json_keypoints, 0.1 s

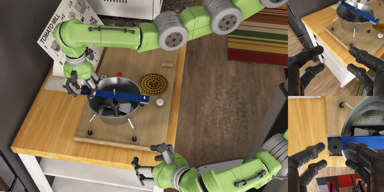R 700 -166 176, 0 0 -100, -94 34 0, 36, tips 19 -27 146, 18 26 147, -18 26 147, -18 -26 146. L 535 168 222, 38 -72 -58, -88 -47 0, 44, tips 18 30 146, 18 -30 146, -18 -30 146, -18 30 146. Base. Camera 629 595 1003, -12 -64 -76, -98 19 0
{"right": {"points": [700.0, -165.8, 295.7, 726.3, -175.5, 175.7, 673.2, -156.5, 175.7], "thumb": [18.6, -26.8, 146.1], "index": [18.4, 25.7, 146.8], "middle": [-18.4, 25.8, 146.6], "ring": [-18.4, -25.6, 146.4]}, "left": {"points": [488.7, 254.3, 290.6, 506.4, 152.6, 221.4, 563.3, 182.7, 221.7], "thumb": [18.4, 30.3, 146.2], "index": [18.4, -30.1, 146.5], "middle": [-18.4, -30.1, 146.5], "ring": [-18.4, 30.1, 146.5]}, "base": [0.0, 0.0, 0.000]}

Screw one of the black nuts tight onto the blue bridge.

{"right": {"points": [691.0, -165.1, 295.7, 718.8, -161.8, 175.6, 662.8, -169.0, 175.8], "thumb": [18.6, -26.6, 146.0], "index": [18.4, 25.2, 146.7], "middle": [-18.4, 25.9, 146.6], "ring": [-18.4, -25.7, 146.3]}, "left": {"points": [489.0, 254.2, 290.6, 506.6, 152.5, 221.3, 563.6, 182.7, 221.6], "thumb": [18.4, 30.9, 145.9], "index": [18.4, -30.2, 147.0], "middle": [-18.4, -30.2, 147.0], "ring": [-18.4, 30.2, 147.0]}, "base": [-0.1, 0.0, 0.000]}
